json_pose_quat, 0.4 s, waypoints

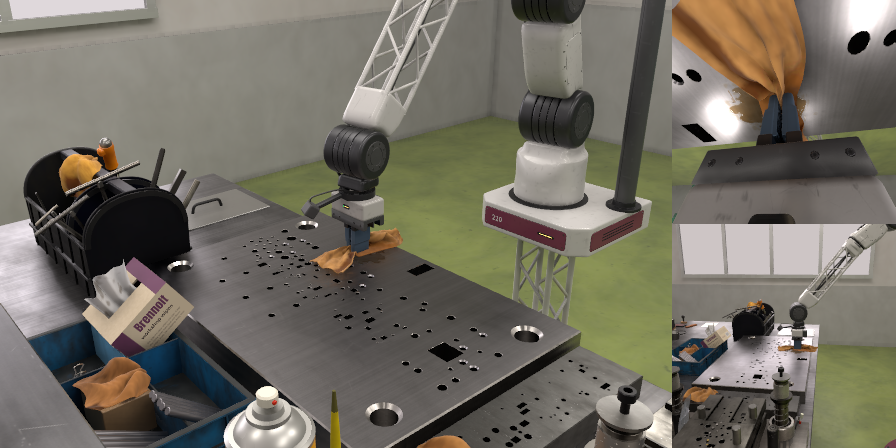R 815 115 68, 0 0 -100, 0 -100 0, 3. Camera 1604 1053 632, -57 -72 -39, -78 63 -2
{"arm": {"position": [0.815, 0.115, 0.068], "rotation": [0.001, -1.000, -0.001, -0.001], "gripper": 0.003}}

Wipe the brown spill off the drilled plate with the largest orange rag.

{"arm": {"position": [0.798, 0.123, 0.065], "rotation": [0.000, -1.000, 0.000, 0.000], "gripper": 0.000}}
